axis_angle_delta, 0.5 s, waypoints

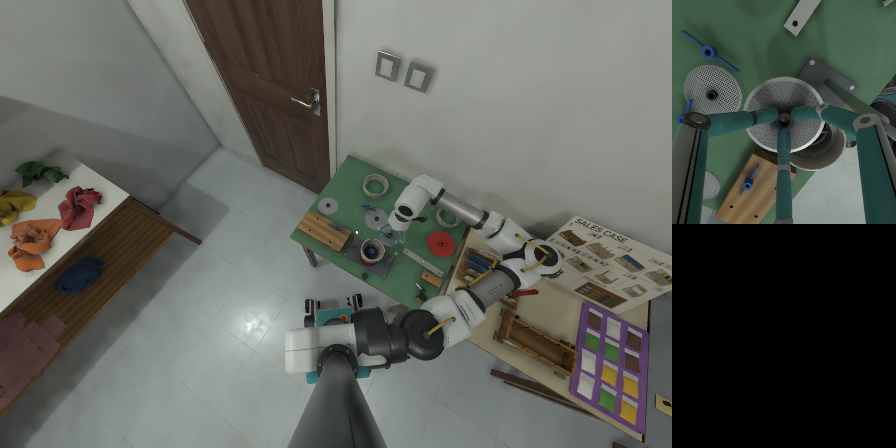R 396 -270 187, 1 0 -100, -81 59 -1, 17, tips 0 -14 199, 13 8 199, -13 7 199. Base. Camera 86 -16 1080, 39 -3 -92, -9 -100 -1

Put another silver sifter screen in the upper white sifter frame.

position: -3.9 7.2 -2.4; rotation: 0.65 0.76 0.00 0.3; gripper: 0.1; thumb: 0.0 1.0 -0.3; index: -1.3 -0.7 -0.5; middle: 1.4 -0.8 -0.6
base: 0.0 0.0 0.0
